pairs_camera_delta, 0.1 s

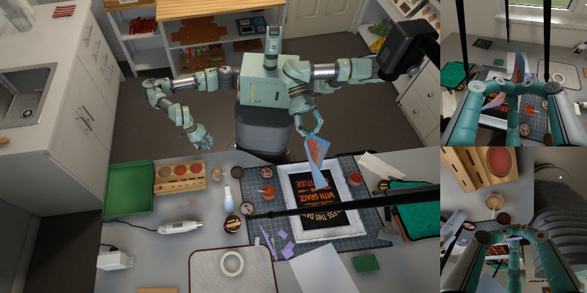R -65 -8 1292, 41 51 76, 53 -81 27, 1, tips 0 -8 146, 7 0 146, -9 7 147. L 323 -38 945, 29 96 4, -76 26 -59, 0, tips 0 7 132, 7 0 132, -5 -5 132. Base. Camera 1280, -7 -53 -84

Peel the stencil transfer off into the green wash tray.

R: position x=+2 y=+0 z=-1 rotation rx=+0.0 ry=-0.1 rz=+0.0 grip=-1 thumb thumb_x=+0 thumb_y=+10 thumb_z=-6 index index_x=-15 index_y=-5 index_z=-9 middle middle_x=+16 middle_y=-12 middle_z=-11 | L: position x=+3 y=+1 z=+0 rotation rx=+0.1 ry=-0.2 rz=+0.1 grip=+3 thumb thumb_x=+0 thumb_y=-13 thumb_z=-10 index index_x=-17 index_y=+6 index_z=-14 middle middle_x=+16 middle_y=+11 middle_z=-14 | base forward=-22 left=-39 turn_left=-4.1
